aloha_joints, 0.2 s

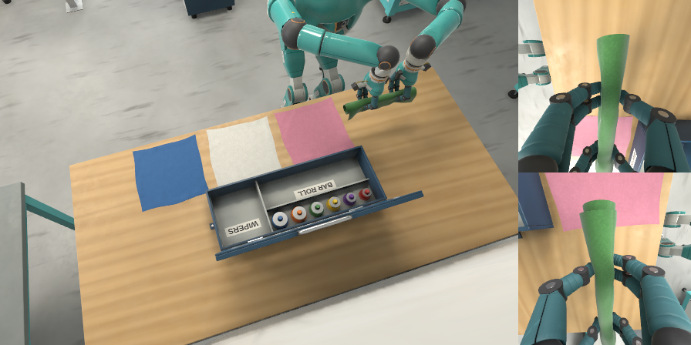R joints 141 45 -93 70 -65 92 54, 582 -61 149, -1 -1 -100, -100 1 1, 15, tips 0 -18 144, 12 14 146, -12 14 145. L joints 132 46 -75 74 -77 101 57, 579 66 149, 1 0 -100, 100 -1 1, 15, tips 0 24 144, 12 -8 146, -12 -7 146. Torso joints 343. Base. Camera 1160 -623 1180, -38 10 -92, 29 96 -2
[2.298, 0.805, -1.311, 1.284, -1.337, 1.756, 1.003, 0.12, 0.000, 0.024, 0.144, 0.012, -0.008, 0.146, -0.012, -0.007, 0.146, 2.467, 0.786, -1.618, 1.229, -1.128, 1.614, 0.947, 0.12, 0.000, -0.018, 0.144, 0.012, 0.014, 0.146, -0.012, 0.014, 0.145, 0.343, 0.000, 0.000, 0.000]

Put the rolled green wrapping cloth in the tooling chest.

[2.300, 0.804, -1.310, 1.284, -1.337, 1.758, 1.003, 0.00, 0.000, 0.008, 0.138, 0.012, 0.006, 0.140, -0.012, 0.006, 0.140, 2.468, 0.787, -1.618, 1.230, -1.128, 1.615, 0.948, 0.00, 0.000, -0.001, 0.137, 0.012, 0.000, 0.141, -0.012, 0.002, 0.141, 0.343, 0.004, -0.006, 0.000]
